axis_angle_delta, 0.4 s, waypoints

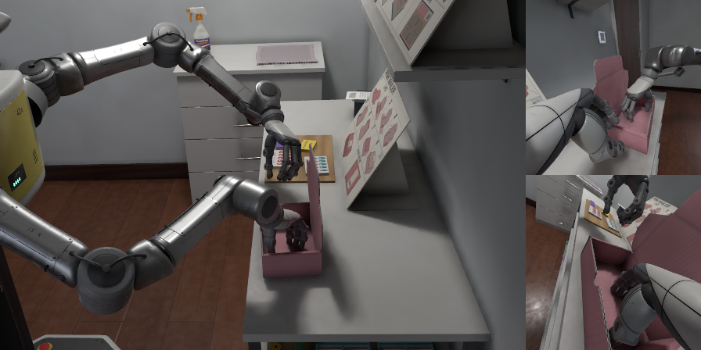R 732 -32 818, 1 1 -100, 53 85 1, 74, tips 11 6 134, 25 96 135, 7 95 135, -11 97 132. L 714 162 923, -18 -48 -86, -73 65 -21, 31, tips 15 -27 134, 25 -74 135, 6 -74 135, -12 -74 131. Base. Camera 786 -1175 1659, -7 87 -48, 100 5 -5

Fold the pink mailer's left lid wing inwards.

right position: -0.1 -0.1 -1.1; rotation: -0.16 0.97 -0.18 0.7; gripper: 7.6; thumb: 0.0 0.0 0.0; index: 0.0 0.0 0.0; middle: -0.1 0.7 0.2; ring: 0.0 0.0 0.0
left position: 1.1 2.7 0.4; rotation: -0.49 0.39 0.78 17.7; gripper: 3.0; thumb: 0.0 0.0 0.0; index: 0.0 0.0 0.0; middle: 0.0 0.0 0.0; ring: 0.0 0.0 0.0
base: 0.0 0.0 0.0
